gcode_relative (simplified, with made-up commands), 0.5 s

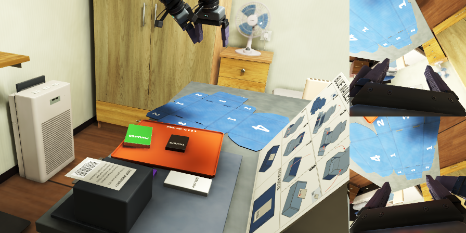R 602 -132 1240, 42 -6 -91, 13 99 0, 94. L 665 -14 1245, 67 -21 -71, 58 74 33, 94. Base. Camera -491 -507 1403, 84 39 -38, 44 -89 7

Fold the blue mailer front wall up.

T2 G91 G1 X-12.6 Y47.8 Z-6.1 A-6.1 B12.9 C13.1 S94.0
